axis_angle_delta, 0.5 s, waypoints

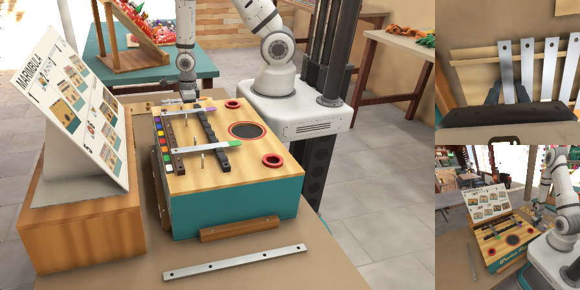R 347 -140 21, 0 -1 -100, -7 -100 0, 32. Base. Camera 593 983 609, -26 -80 -53, -95 31 1

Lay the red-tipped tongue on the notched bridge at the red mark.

position: 0.0 0.0 0.3; rotation: -0.95 0.25 0.18 0.1; gripper: 0.0
base: 0.0 0.0 0.0
